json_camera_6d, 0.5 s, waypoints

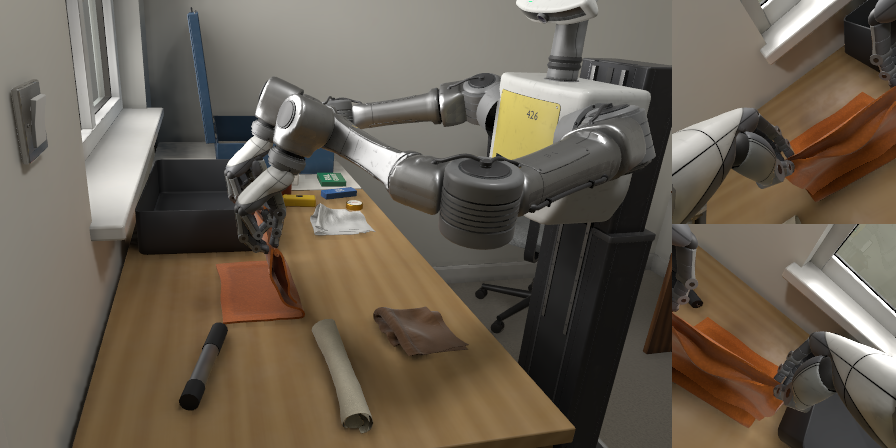R -174 -40 1186, 20 89 42, -95 28 -15, 1, tips 18 44 133, 25 61 135, 7 61 135, -11 46 60. L -121 34 1001, 20 89 41, 95 -28 16, 2, tips 18 -44 133, 25 -63 135, 6 -61 134, -11 -46 60. Base. Camera 551, 5 -93 -36
{"right": {"position": [-0.174, -0.040, 1.186], "rotation": [0.252, 0.366, -0.896, -0.948, 0.282, -0.151], "gripper": 0.001, "thumb": [0.018, 0.044, 0.133], "index": [0.025, 0.061, 0.135], "middle": [0.007, 0.061, 0.135], "ring": [-0.011, 0.046, 0.060]}, "left": {"position": [-0.121, 0.034, 1.001], "rotation": [-0.253, -0.359, 0.898, 0.947, -0.281, 0.155], "gripper": 0.002, "thumb": [0.018, -0.044, 0.133], "index": [0.025, -0.063, 0.135], "middle": [0.006, -0.061, 0.134], "ring": [-0.011, -0.046, 0.060]}, "base": [0.000, 0.000, 0.000]}

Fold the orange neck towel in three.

{"right": {"position": [-0.200, -0.016, 1.190], "rotation": [0.253, 0.367, -0.895, -0.948, 0.281, -0.153], "gripper": 0.000, "thumb": [0.020, 0.068, 0.122], "index": [0.023, 0.048, 0.130], "middle": [0.006, 0.048, 0.128], "ring": [-0.011, 0.046, 0.060]}, "left": {"position": [-0.147, 0.058, 1.005], "rotation": [-0.254, -0.358, 0.898, 0.947, -0.280, 0.156], "gripper": 0.000, "thumb": [0.020, -0.068, 0.122], "index": [0.023, -0.050, 0.130], "middle": [0.006, -0.051, 0.129], "ring": [-0.011, -0.046, 0.060]}, "base": [0.000, 0.000, 0.000]}
